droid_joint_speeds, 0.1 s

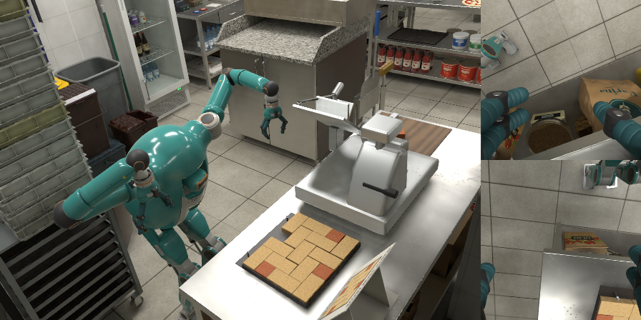R joints 134 118 -66 128 131 -115 -40, 271 -359 261, 0 0 -100, 0 100 0, 126, tips 0 -75 146, 12 74 147, -12 74 147. L joints 105 132 -71 127 -66 90 75, 300 446 147, 1 0 -100, 60 80 0, 63, tips 0 41 145, 12 -39 146, -12 -39 147. Torso joints 403. Base. Camera 1184 -1067 1190, -49 67 -56, 84 52 -12

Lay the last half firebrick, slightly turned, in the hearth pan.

[0.00, 0.00, 0.00, 0.00, 0.00, 0.00, 0.00, 0.00, 0.000, 0.000, 0.000, 0.000, 0.000, 0.000, 0.000, 0.000, 0.000, -0.02, 0.23, -0.20, -0.12, -0.08, -0.05, -0.45, 0.50, 0.000, 0.000, 0.000, 0.000, 0.000, 0.000, 0.000, 0.000, 0.000, 0.000, 0.000, 0.000, 0.00]
